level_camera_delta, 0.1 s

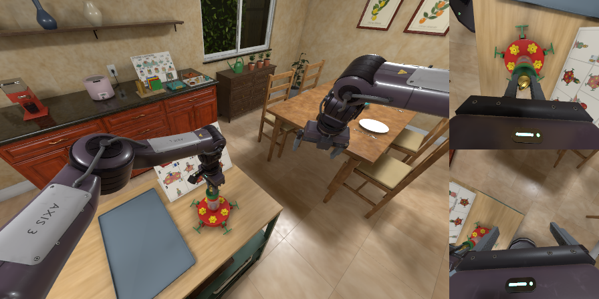R 304 388 431, 10 96 28, 94 0 -33, 110. L -53 608 430, 0 100 0, -68 0 74, 25. Base. Camera 801, 0 66 75, 100 0 0

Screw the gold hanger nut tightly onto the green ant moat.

R500500500 L501503499500555500494 B500500500
